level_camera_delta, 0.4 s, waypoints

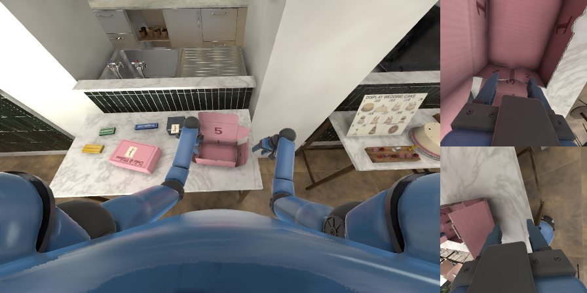R 231 783 416, -39 91 12, 91 40 -10, 55. L -136 779 444, 0 100 1, -11 1 -99, 63. Base. Head 0 60. Camera 866, 0 87 50, 100 0 0

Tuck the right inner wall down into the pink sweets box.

R467501504504502504500 L499509497500500500501 B500500500 E499500
